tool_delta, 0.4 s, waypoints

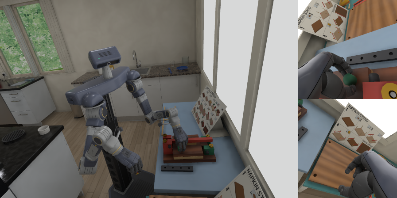R -153 645 571, 0 100 0, 95 0 -32, 18, tips 15 24 125, 16 69 125, 7 44 74, -10 40 66, -22 39 59. L 101 792 849, -1 100 1, -36 -1 93, 27, tips 15 -26 125, 24 -68 126, 6 -68 125, -10 -41 66, -22 -39 59. Base. Camera 887, -6 43 90, 99 13 0

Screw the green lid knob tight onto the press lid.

R500500500500500500499t500499500i500500500m500500500r500500500l500500500 L501499500501500447480t500492498i499506499m500505499r500500499l501500499 B500500500
